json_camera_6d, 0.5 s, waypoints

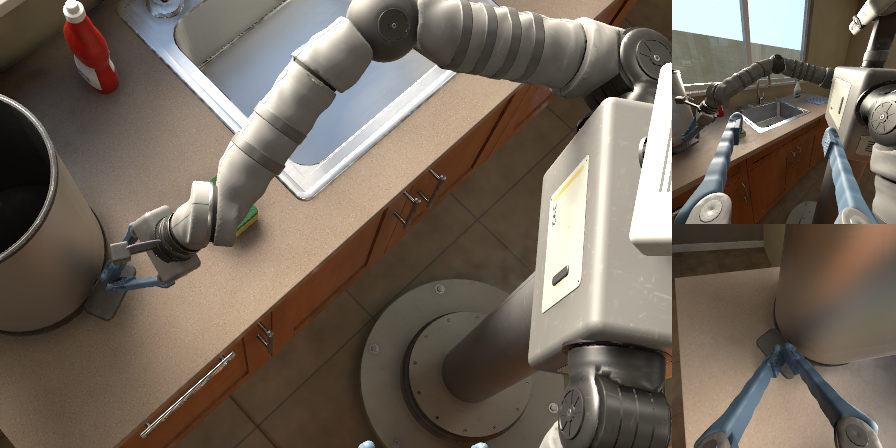R -332 83 1276, -68 38 62, -50 -87 -1, 0. L 104 272 1007, -1 -92 39, 98 6 19, 124. Camera 1334, 7 -33 -94
{"right": {"position": [-0.332, 0.083, 1.276], "rotation": [-0.537, 0.313, -0.783, -0.496, -0.868, -0.007], "gripper": 0.000}, "left": {"position": [0.104, 0.272, 1.007], "rotation": [0.195, -0.385, -0.902, 0.981, 0.064, 0.185], "gripper": 0.124}}

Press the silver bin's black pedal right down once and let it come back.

{"right": {"position": [-0.294, 0.066, 1.256], "rotation": [-0.539, 0.314, -0.782, -0.496, -0.868, -0.006], "gripper": 0.000}, "left": {"position": [0.104, 0.272, 1.007], "rotation": [0.195, -0.385, -0.902, 0.981, 0.064, 0.185], "gripper": 0.124}}
